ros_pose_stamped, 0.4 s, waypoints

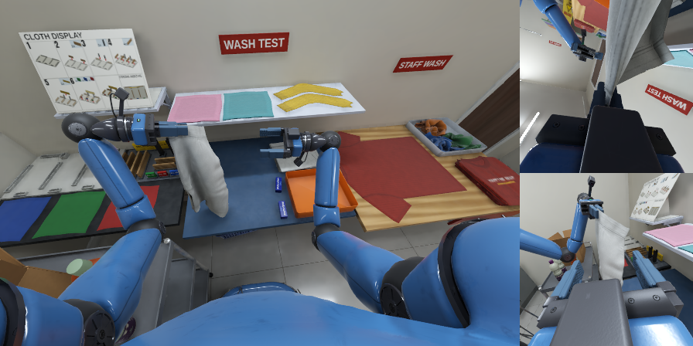R 545 -67 1261, 10 100 0, 100 -10 1, 92. L 555 177 1329, 26 -93 -28, 95 30 -12, 9. Base. Head -6 52. Camera 106 -8 1659, 61 -7 -79, -11 -99 0
right_pose: {position: {x: 0.5454, y: -0.0666, z: 1.2611}, orientation: {x: -0.521, y: -0.477, z: -0.525, w: 0.474}}
right_gripper: {position: 0.0922}
left_pose: {position: {x: 0.5547, y: 0.1773, z: 1.3293}, orientation: {x: 0.442, y: 0.665, z: -0.393, w: 0.456}}
left_gripper: {position: 0.0092}
base: {forward: 0.0000, left: 0.0000, turn_left: 0.000}
head: {pan: -0.106, tilt: 0.906}

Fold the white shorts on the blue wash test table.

right_pose: {position: {x: 0.5452, y: -0.0667, z: 1.2612}, orientation: {x: -0.521, y: -0.477, z: -0.525, w: 0.474}}
left_pose: {position: {x: 0.5552, y: 0.1749, z: 1.3280}, orientation: {x: 0.460, y: 0.627, z: -0.401, w: 0.485}}
left_gripper: {position: 0.0053}
base: {forward: -0.0001, left: -0.0001, turn_left: 0.000}
head: {pan: -0.105, tilt: 0.908}
